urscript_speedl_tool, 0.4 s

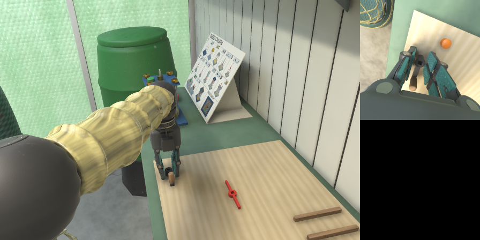R -67 526 682, 0 100 0, 97 -1 23, 28. Base. Camera 555, -3 47 88, 100 6 0

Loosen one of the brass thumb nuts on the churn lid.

speedl(in_tool([0.001, 0.002, -0.014, 0.00, 0.00, 0.08]), a=5)
rq_move(176)
set_base([0.000, 0.000, 0.000])
